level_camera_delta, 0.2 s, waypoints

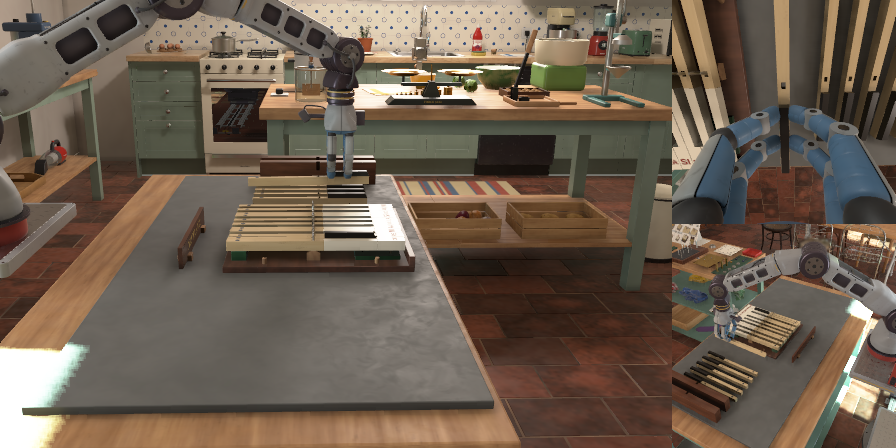R 10 356 1479, -1 100 0, -4 0 100, 5, tips 18 -10 146, 18 11 147, -18 11 146, -18 -10 146. Base. Camera 1286, 0 31 95, 100 -1 0

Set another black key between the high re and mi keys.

R495497450499500502495t500516492i500476488m500479490r500522488 B500500500
